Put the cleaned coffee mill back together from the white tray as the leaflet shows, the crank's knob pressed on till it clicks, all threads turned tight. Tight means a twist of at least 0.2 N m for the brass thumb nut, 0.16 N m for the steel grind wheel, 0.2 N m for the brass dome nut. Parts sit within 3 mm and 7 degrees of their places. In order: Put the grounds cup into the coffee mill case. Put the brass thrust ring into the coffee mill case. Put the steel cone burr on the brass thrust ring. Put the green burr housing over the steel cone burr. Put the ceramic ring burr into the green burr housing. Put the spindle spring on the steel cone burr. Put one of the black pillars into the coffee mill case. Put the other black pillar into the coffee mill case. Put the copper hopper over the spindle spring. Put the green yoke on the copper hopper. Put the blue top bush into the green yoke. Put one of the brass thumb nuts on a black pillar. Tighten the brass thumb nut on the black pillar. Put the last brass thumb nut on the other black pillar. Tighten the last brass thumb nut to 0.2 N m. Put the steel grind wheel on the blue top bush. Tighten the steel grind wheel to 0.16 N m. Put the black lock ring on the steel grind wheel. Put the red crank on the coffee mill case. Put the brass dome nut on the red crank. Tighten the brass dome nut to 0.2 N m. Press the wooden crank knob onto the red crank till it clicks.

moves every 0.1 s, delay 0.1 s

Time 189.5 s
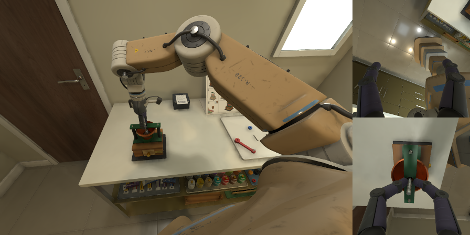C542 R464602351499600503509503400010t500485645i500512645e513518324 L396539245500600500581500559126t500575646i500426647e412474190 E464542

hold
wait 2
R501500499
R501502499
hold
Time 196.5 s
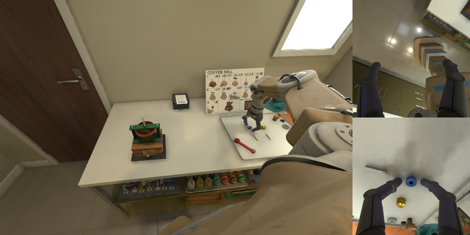C542 R615643386518598507464500593038t500472646i500527646e592548333 L395539245500600500581500559126t500575646i500426647e411474190 E464542

hold
Rt500512500i500489500
hold
Rt500510500i500489500
Rt500503499i500494499
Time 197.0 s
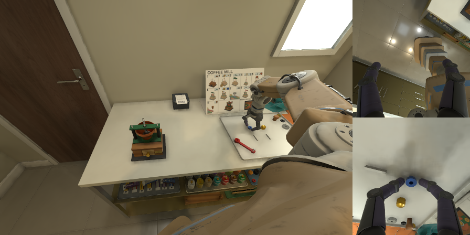C542 R615643386518598508464499593023t500481646i500521647e592548333 L395539245500600500581500559126t500575646i500426647e411474190 E464542

Rt500507497i500488496
Rt500512495i500482492
R500496499t500512495i500482492
R500492499t500513495i500481492
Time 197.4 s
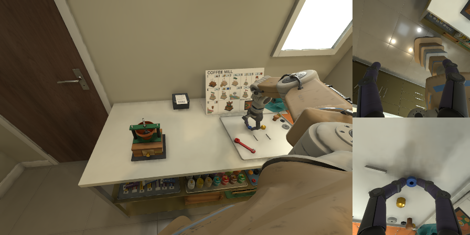C542 R615643386518598508464499593018t500483646i500517646e592548333 L395539245500600500581500559126t500575646i500426647e411474190 E464542

R497489498500499500500i500482493
R492489496500496500500
R481487494500491500500
R467484490500484500500
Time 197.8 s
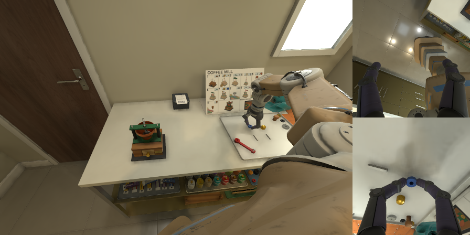C542 R614640386518598508462499592017t500483646i500517646e594546332 L395539245500600500581500559126t500575646i500426647e411474190 E464542

R454481487500478500500
R446478485500474500500
R443477485499472500500
R440476485499471500500
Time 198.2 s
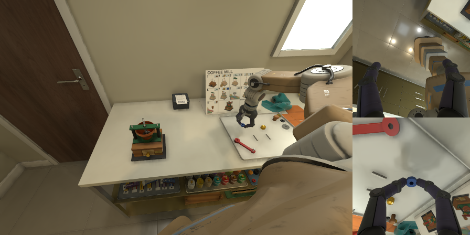C542 R597633382515598513437499578017t500484646i500517646e601541327 L395539245500600500581500559126t500575646i500426647e411474190 E464542

R440477485499471501500
R441477484499471501500
R441477484499471501500
R442477484499471500500
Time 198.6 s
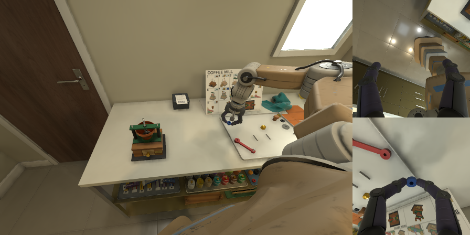C542 R572624377509598518411499546017t500484646i500517646e600538327 L395539245500600500581500559126t500575646i500426647e412474190 E464542

R441477485499471500500
R441477485499471500500e472480515
R440477485499472501500e469476514
R442477485499474501500e465473512
